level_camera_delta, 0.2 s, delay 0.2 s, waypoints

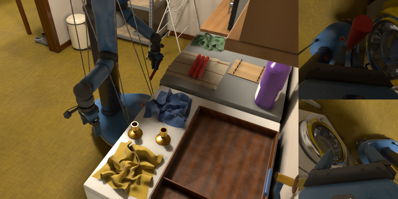R -267 873 772, 0 100 0, -68 0 73, 94. L 44 1007 1450, 0 100 0, 73 0 -69, 20. Base. Camera 1610, 0 67 74, 100 0 0

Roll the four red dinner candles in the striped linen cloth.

R500460500500499500500 L500460500499500500494 B500500500
